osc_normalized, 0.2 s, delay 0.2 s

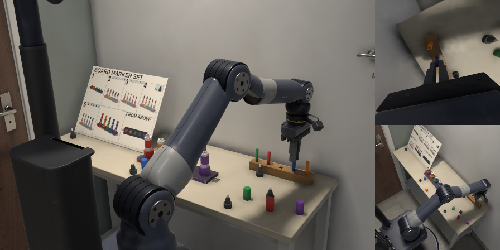R 648 -120 79, 0 1 -100, -100 7 0, 9. Base. Camera -554 -592 693, 75 56 -37, 59 -81 -3

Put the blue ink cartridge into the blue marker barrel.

[-0.003, 0.007, 0.125, 0.000, 0.000, 0.000, 1.00, 0.000, 0.000, 0.000]
